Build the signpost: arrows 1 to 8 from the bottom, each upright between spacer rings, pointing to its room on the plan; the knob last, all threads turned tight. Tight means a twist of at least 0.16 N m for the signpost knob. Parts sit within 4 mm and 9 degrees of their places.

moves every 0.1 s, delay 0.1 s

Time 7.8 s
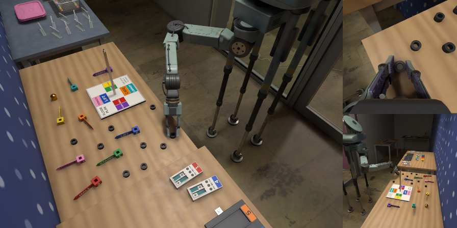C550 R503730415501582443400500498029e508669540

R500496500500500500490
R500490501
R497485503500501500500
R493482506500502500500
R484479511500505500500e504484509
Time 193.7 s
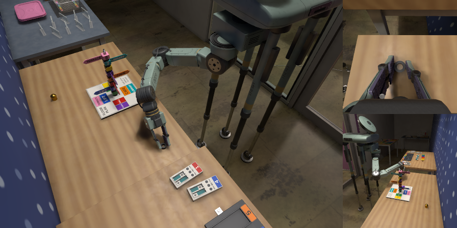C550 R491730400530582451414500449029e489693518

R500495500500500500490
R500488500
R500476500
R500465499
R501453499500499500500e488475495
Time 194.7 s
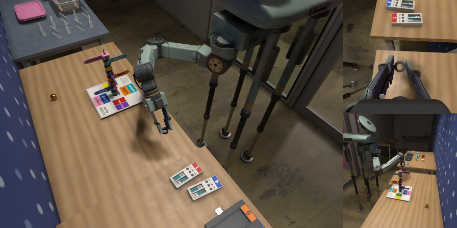C550 R494695399532582453417500444028e481677514

R519444501500489500500e489469484
R520444502500488500500
R522445503500488499500
R523445503500487499500e492470480
R523447503499487499500e494470479
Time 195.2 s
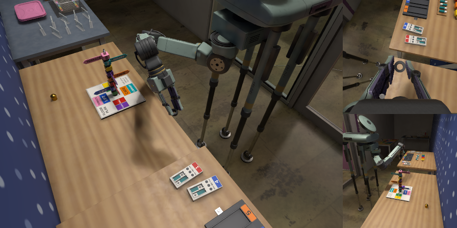C550 R504666400540582460429500429028e475661505

R523448504500488499500e496469479
R520455504500489499500
R515466503500491500500
R510477502500494499500
R506487501500497499500
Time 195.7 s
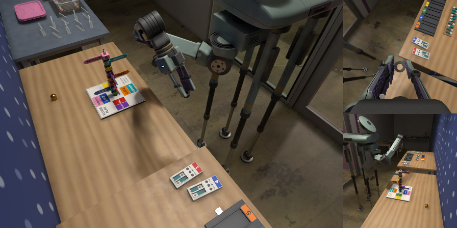C550 R514644401547582468444500417028e473647495

R503494501
R501498500500499500500
hold
hold
hold
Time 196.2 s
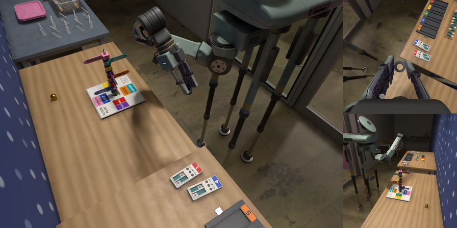C550 R515642402548582469446500416028e473645492

hold
B503496496
B508491490
B515483482
B520477474
B525470467
B529466462
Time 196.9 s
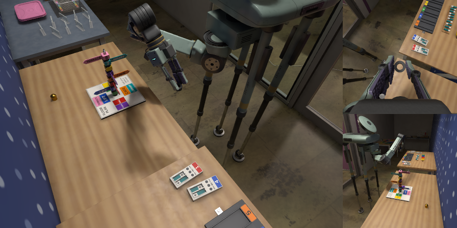C550 R504642408547582467442500419028e465645501

B534461457
B536458453
B537455450
B537455451
B537455451
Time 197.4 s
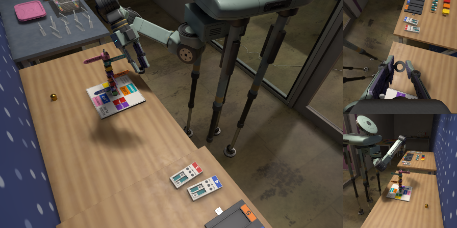C550 R466642434541582460430500429028e443645532

B536457452
B534459454
B531462458
B527467464
B523473470
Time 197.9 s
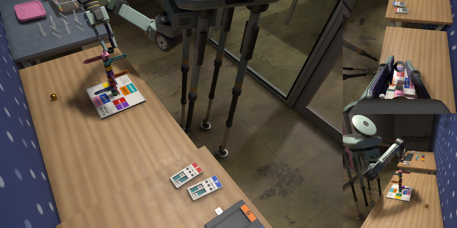C550 R432642469534582454419500441028e425645569

B518480477
B512487484
B506493492
hold
hold
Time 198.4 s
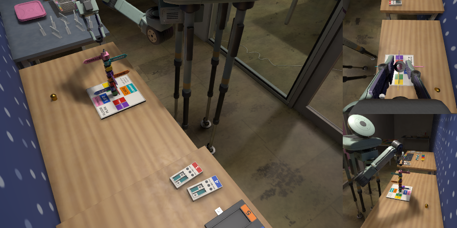C550 R418642486530582451415500447028e418645587

hold
hold
hold
R502505500
R505509500500501500500
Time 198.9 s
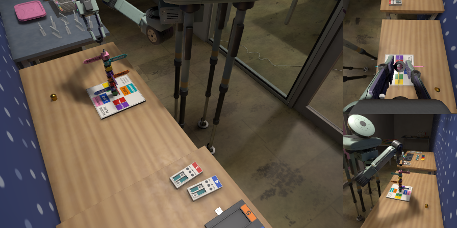C550 R419642486530582451415500447028e419645586

R506513500
R506513499
R504510498
R502505498
hold
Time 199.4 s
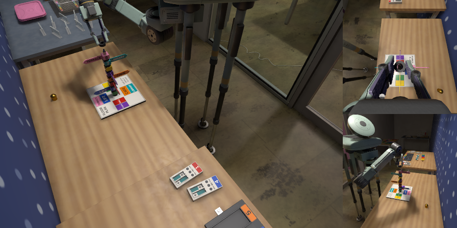C550 R421647485530582451415500448028e419649588

R500501500
hold
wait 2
R500504500
R500508500
R499511500e503505505
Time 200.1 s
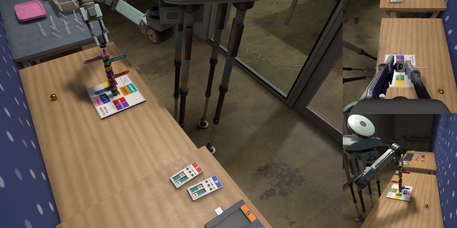C550 R421649485530582451415500448028e419649588

R499512500499501500500
R500512500
R500512500500500500500
R500512500
R500511500
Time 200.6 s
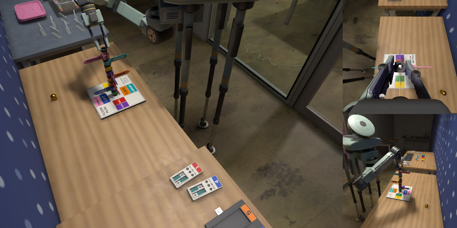C550 R421655485530582451414500449028e420653590

R500509500
R500506500500500500516
R500503500
hold
hold
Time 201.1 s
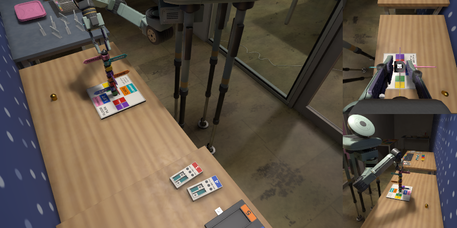C550 R421658485530582451414500449041e420656590

hold
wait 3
R497498504
R495495509
R491490516e506498506
R488487519500500500505e507496507
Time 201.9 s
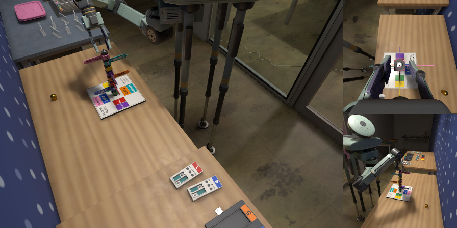C550 R420658487530582451414500449045e421656591

R487489517500499500500e505497505
R487494512500498500500
R484502506501495501500
R479510500502492501500
R471518495502489502500
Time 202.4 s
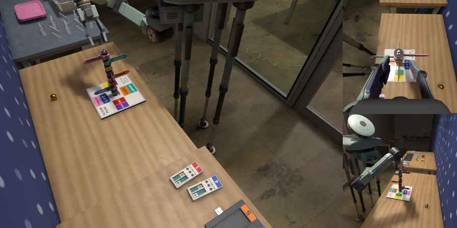C550 R413654494531582452416500446050e422656592

R465524493503486502500e482504479
R460529491504484504500e484491479
R457532490505483505500e486477478
R455535489505482507500e487474477
R455537489505483508500e486477473
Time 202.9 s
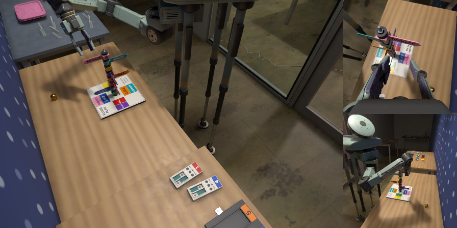C550 R395666491538586465432500426050e413654582

R454538490506484510500e487476471
R455538491506485512500e487485471
R455539491506486514500e487495472
R457539491506487515500e487503473
R458540491506487516500e489506476
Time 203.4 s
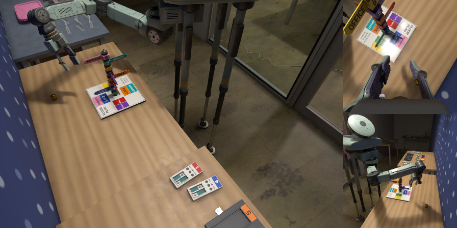C550 R372685486531594485456500410050e406646567

R458540491505487516500e491508479
R457540491504486515500e491509478
R457540490503485513500
R460537489502484511500
R465533490500485509500
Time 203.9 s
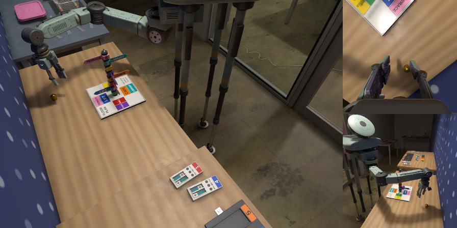C550 R349707482509600499481501402050e399653552

R471528492500487507500
R478522493500490505500
R485515495500493503500
R490511497499496502500
R495507499499498502500
